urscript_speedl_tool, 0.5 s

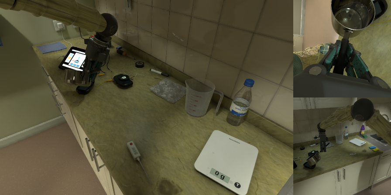R -254 402 704, -43 89 -13, 73 43 52, 19. Camera 570, 0 60 80, 100 -1 0

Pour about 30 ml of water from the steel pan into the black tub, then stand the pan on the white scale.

speedl(in_tool([-0.167, 0.039, -0.048, -0.28, 0.26, -0.14]), a=5)
rq_move(255)
